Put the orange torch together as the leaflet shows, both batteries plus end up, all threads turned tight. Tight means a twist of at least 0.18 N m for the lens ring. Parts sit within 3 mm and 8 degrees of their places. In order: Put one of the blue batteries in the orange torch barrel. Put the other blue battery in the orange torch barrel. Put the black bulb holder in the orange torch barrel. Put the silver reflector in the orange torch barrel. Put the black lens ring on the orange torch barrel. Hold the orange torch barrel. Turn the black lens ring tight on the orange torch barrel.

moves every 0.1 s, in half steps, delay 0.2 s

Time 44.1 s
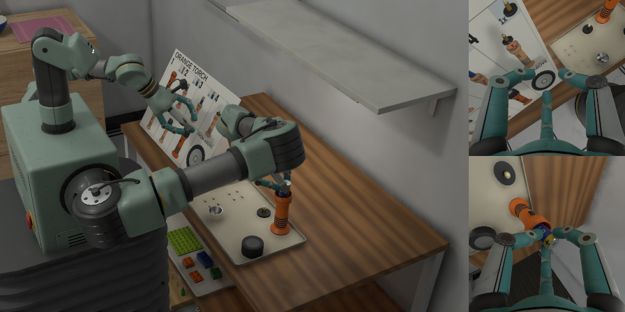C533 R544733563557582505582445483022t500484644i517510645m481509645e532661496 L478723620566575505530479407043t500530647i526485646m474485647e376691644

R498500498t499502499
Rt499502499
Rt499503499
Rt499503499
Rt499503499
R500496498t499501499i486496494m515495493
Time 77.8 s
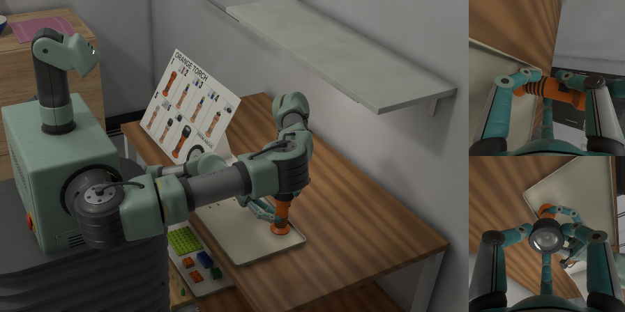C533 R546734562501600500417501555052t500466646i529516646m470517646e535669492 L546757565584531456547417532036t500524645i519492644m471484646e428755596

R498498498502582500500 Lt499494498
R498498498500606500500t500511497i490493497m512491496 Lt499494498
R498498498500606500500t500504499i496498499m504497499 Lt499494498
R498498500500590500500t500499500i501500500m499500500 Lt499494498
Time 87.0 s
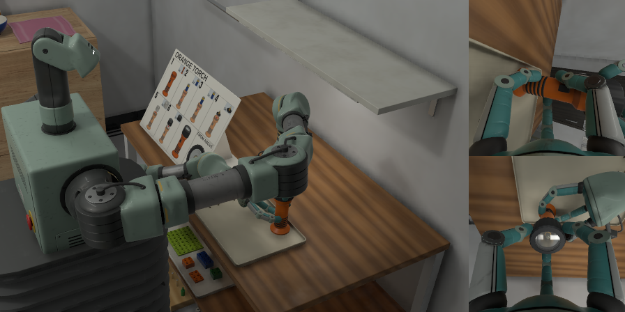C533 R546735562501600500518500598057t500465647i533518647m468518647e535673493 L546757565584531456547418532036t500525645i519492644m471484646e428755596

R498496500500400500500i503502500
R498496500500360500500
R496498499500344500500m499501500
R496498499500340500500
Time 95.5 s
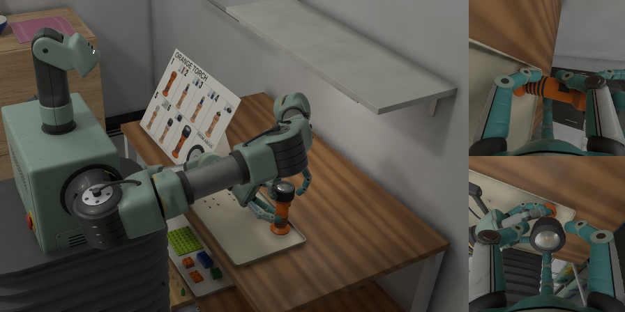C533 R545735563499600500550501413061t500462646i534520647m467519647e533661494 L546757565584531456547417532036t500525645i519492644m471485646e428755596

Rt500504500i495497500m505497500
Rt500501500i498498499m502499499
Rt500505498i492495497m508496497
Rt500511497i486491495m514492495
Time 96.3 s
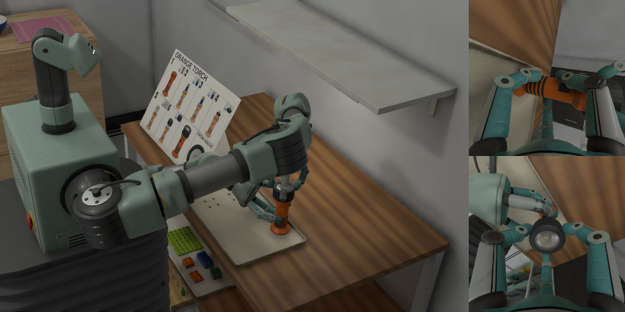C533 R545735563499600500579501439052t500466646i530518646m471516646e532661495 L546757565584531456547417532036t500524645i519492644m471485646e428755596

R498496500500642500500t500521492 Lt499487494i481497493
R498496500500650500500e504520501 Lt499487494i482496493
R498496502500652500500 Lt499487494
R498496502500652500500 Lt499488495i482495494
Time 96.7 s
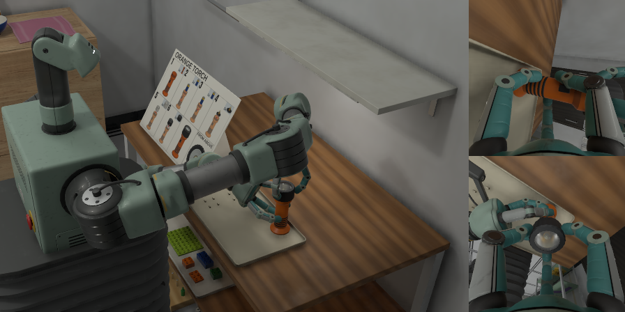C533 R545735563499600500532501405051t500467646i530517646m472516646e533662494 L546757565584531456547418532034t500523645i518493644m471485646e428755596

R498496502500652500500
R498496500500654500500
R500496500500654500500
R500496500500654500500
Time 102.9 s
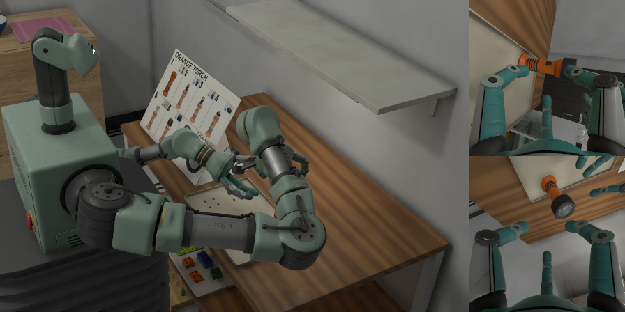C533 R543714543535586537523454586068t500458646i536521647m464521646e540689459 L527745576584531455547418532065t500541646i535480646m465479647e412752609

hold
hold
hold
hold
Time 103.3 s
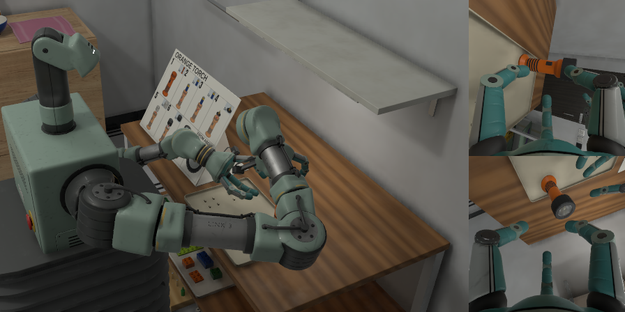C533 R543714543535586537523454586068t500458646i536521647m464521646e540689459 L527745576584531455547418532065t500541646i535480646m465479647e412752609

hold
hold
hold
hold
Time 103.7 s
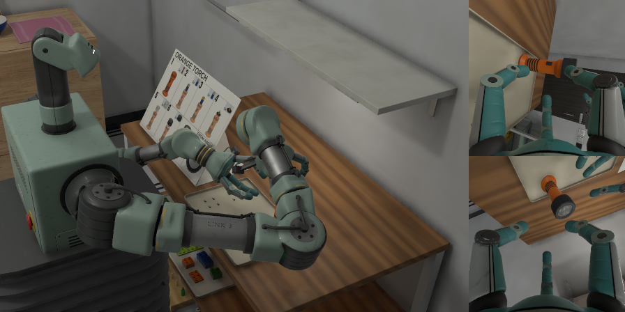C533 R543714543535586537523454586068t500458646i536521647m464521646e540689459 L527745576584531455547418532065t500541646i535480646m465479647e412752609

done
